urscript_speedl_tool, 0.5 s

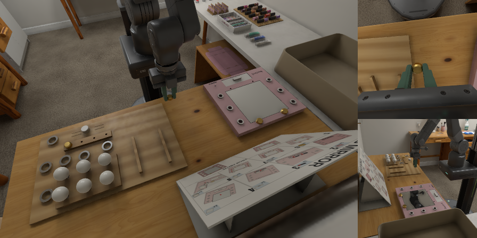R -47 448 432, -1 100 -1, 93 1 35, 22. Base. Camera 553, -2 81 59, 100 3 0

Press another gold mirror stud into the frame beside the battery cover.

speedl(in_tool([0.012, 0.272, -0.001, 0.00, 0.00, -0.02]), a=5)
rq_move(255)
set_base([0.000, 0.000, 0.000])
